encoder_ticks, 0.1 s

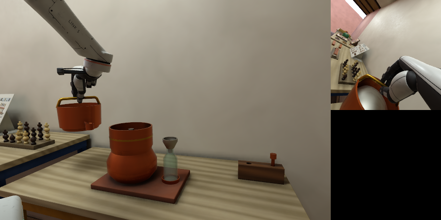R joints -37 8 113 -70 -56 77, 416 540 336, 3 59 -81, 2 81 59, 5, tips 21 49 176, 34 75 178, 8 76 177, -14 61 79, -31 59 72. Torso joints 413. Camera 204 -403 371, 58 80 -12, 81 -59 -2
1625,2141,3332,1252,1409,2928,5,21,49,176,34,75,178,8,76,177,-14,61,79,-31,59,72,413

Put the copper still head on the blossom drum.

1705,2166,3244,1183,1224,3068,0,25,88,160,29,57,170,7,58,167,-14,62,79,-31,59,72,413
